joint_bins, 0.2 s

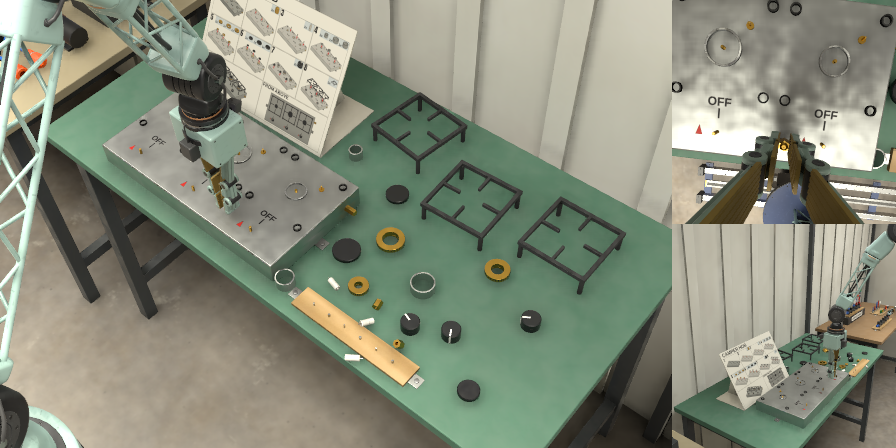R joints -17 37 117 0 25 -162, 672 196 105, 0 0 -100, -1 -100 0, 13. Torso joints 147. Camera 21 -810 1435, 43 46 -78, 67 -74 -6

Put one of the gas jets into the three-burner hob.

136 132 113 128 138 122 0 128
